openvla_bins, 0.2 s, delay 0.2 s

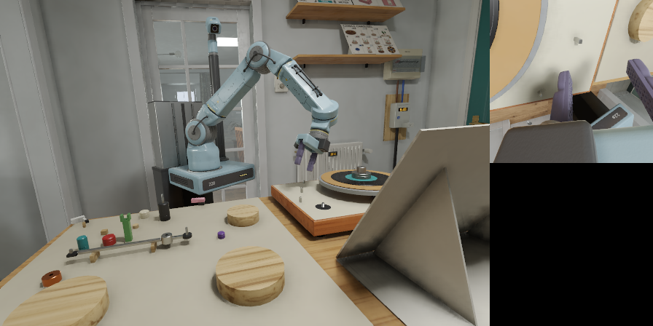R 210 13 733, -31 94 -14, -73 -33 -60, 56. Base. Camera 287, -5 -98 -19

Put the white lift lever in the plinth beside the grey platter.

128 128 128 128 128 128 197 128 128 128
